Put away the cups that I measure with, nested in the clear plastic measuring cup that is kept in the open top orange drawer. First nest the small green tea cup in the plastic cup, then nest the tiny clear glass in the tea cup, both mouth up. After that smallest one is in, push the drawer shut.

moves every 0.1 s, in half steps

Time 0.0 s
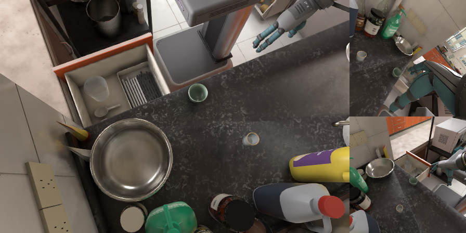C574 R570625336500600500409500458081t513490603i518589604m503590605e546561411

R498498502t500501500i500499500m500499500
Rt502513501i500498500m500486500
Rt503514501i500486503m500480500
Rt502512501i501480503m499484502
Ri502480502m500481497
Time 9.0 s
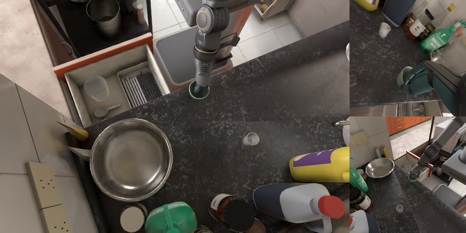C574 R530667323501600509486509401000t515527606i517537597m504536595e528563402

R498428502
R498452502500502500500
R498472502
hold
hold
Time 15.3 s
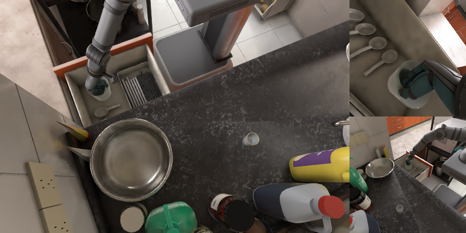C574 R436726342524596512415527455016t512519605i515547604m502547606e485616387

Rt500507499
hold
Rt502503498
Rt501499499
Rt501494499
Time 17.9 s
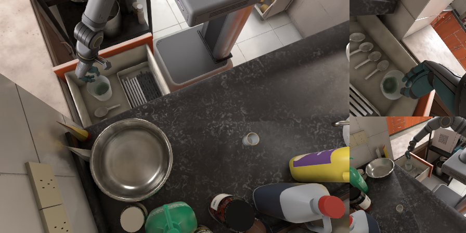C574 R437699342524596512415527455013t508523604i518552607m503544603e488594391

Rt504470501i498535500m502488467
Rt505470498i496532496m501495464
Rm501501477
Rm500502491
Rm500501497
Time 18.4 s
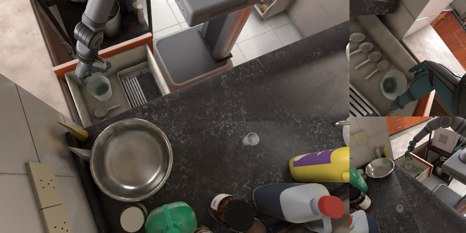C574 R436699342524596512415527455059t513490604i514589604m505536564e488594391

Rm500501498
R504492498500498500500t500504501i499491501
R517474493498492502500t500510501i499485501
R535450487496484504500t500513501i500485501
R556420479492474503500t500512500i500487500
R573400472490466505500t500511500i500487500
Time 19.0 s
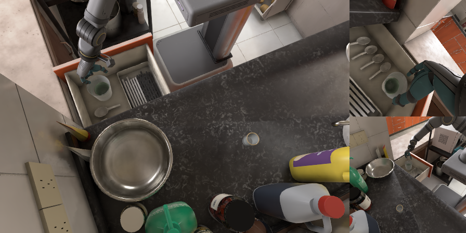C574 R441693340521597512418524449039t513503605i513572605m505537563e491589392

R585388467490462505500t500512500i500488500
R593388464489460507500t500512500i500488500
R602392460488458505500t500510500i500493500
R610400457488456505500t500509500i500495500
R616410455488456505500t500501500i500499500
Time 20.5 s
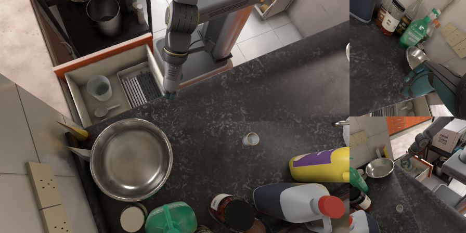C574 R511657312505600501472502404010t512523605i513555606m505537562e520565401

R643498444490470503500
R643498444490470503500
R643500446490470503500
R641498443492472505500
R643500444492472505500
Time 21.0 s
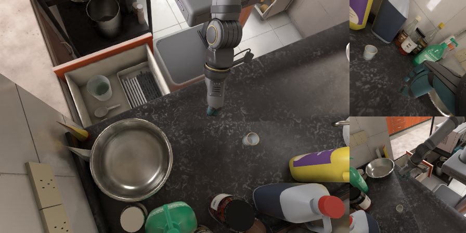C574 R538657300503600496491496400010t512523605i513555606m505537562e531569394

R641502443490470505500
R637508447490470503500
R622518452492472503500
R602528460494478501500
R573540472
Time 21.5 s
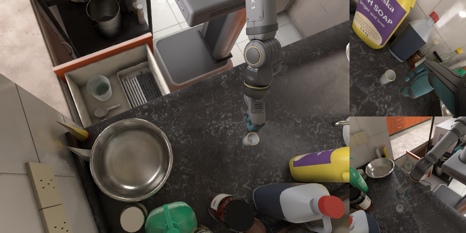C574 R564660290501600491510491401010t512523605i513555606m505537562e540578387

R546540484496494500500
R523530492
hold
hold
hold
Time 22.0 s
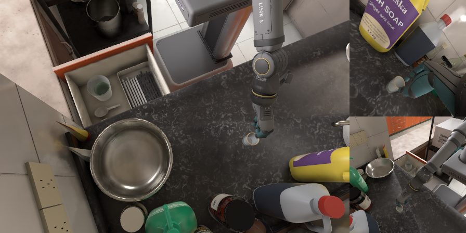C574 R570665288501599490513490401010t512523605i513555606m505537562e544583384

hold
hold
hold
R496498502
hold
R496496502
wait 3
R498512500
R496528498
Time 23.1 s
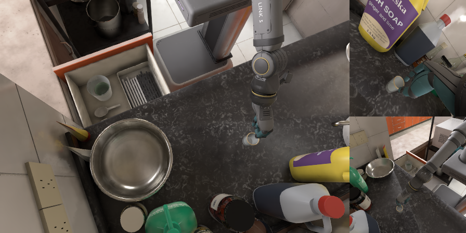C574 R570665288501599490512489401010t512523605i513555606m505537562e544583384

R496544496
R496552498
R498548498
R498540500
R498526500
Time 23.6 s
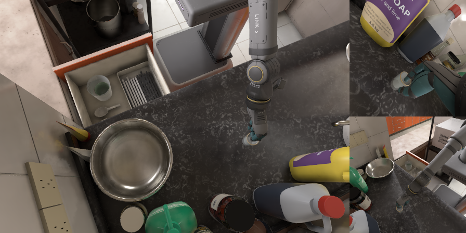C574 R569674287501599490512490401010t512523605i513555606m505537562e546588381

hold
hold
R498500502
hold
hold
Rt500508500i500494500
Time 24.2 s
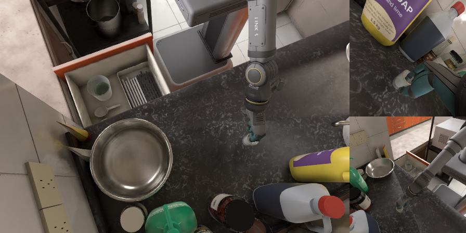C574 R570676287501599490512489401010t512523605i513555606m505537562e546589381

hold
Rt501508499i501493499
Rt500507499i501493499
Rt500506500i501494500
hold
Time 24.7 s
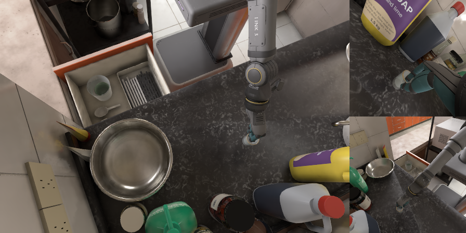C574 R570676287501599489512489401000t513533605i514547606m505537562e546589381

R498492502t500502499i500498499
R498480500t501506497i501494497m500500498
R498460500t501508496i501493496m500500497
R498436500t501509497i501492497
R500420502i501491497m500500497
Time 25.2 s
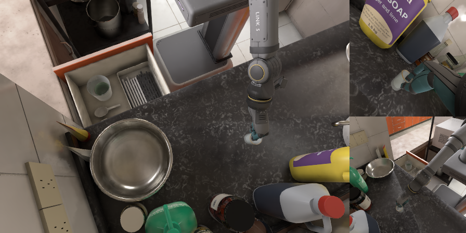C574 R570670287501599490512489401000t513535604i514546605m505537560e545586382

R500412502500498500500
R500414502m500500497
R498420502
R498438502
Rm500500498
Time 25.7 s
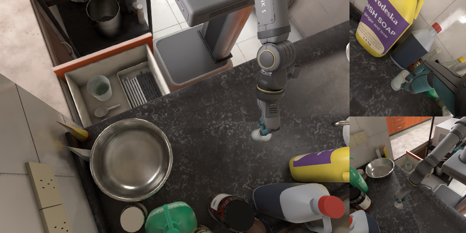C574 R570656287501599489513489401000t512535604i514546605m505537557e541579386

hold
R498492500
Rm500500498
hold
hold
R477492510500506498500t502508497m500501499
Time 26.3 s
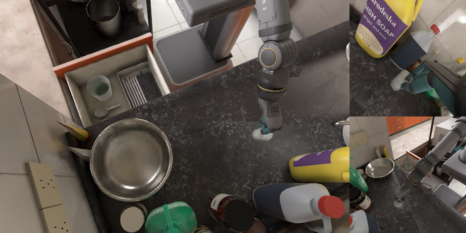C574 R570654287501599490513490401000t512535604i514546605m505537554e541579386

R454486520500512498500
R421478536502520498500
R396474546502526498500
R379474554502532498500
R369476557502534498500
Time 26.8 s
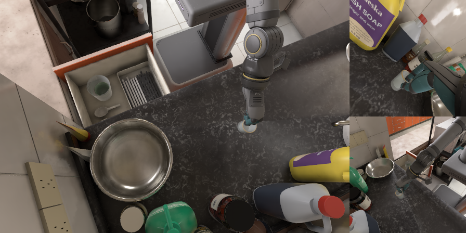C574 R556650293501600490501490400000t513535604i514546605m505538553e538571392

R365480559504536498500
R362484561504536498500
R362490561504538498500
R362494561502538498500
R362498561502536498500
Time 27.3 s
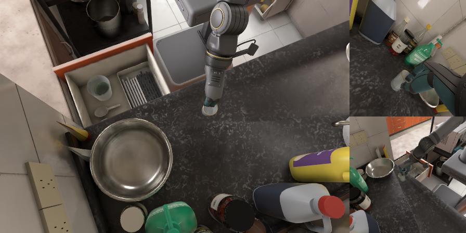C574 R530648304500600492477492403000t513535604i514546605m505538553e533564402

R362502561504536498500
R361504561504536498500
R362506561504536498500
R362508561502538498500
R362514561502538498500
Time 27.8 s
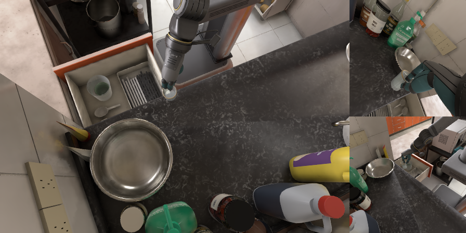C574 R503649315500600494454494411000t513535604i514546605m505538553e528561406

R364520561502540498500
R365528559504540498500
R367538559504538498500
R369546557504534498500
R373556556502532498500
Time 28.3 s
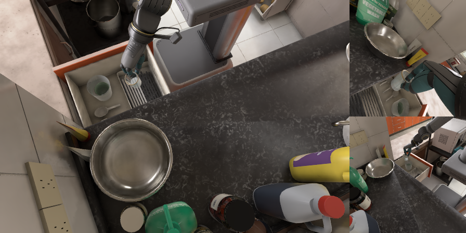C574 R480654325500600496435497424000t513535604i514546605m505538553e523562404

R377566554502528498500
R383578551502526498500
R390588549502526498500
R396594548502526500500
R400600546500528500500
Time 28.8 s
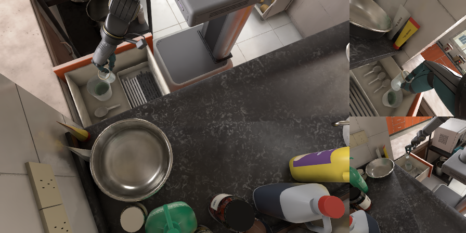C574 R455670336501600498420499439000t513535604i514546605m505538553e513570396

R408606543500528500500
R414610539500528500500
R431608532502520500500
R446600526500512500500
R464586517
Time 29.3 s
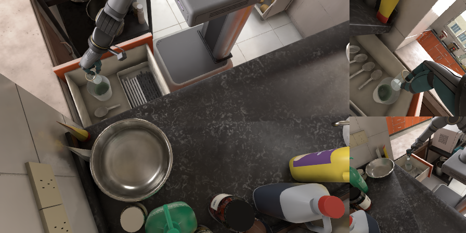C574 R441689342501600498412500452000t513535604i514546605m505538553e504585386

R479570510
R489546507
R496524504
hold
hold
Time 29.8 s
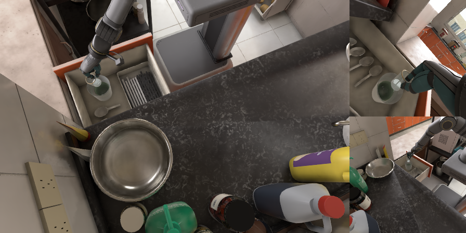C574 R437700344501600498411500453000t513535604i514546605m505538553e501592383

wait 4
R502500502
hold
hold
hold
R500498500
hold
hold
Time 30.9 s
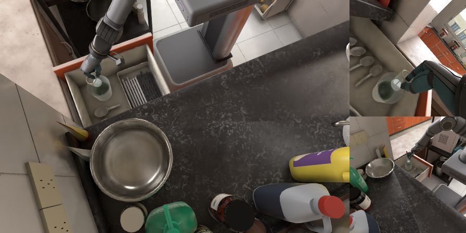C574 R437700344501600498412500453000t513535604i514546605m505538553e501592383

R500510500502500498500
R502524500
R502540502
R500552500500500498500
R500564502
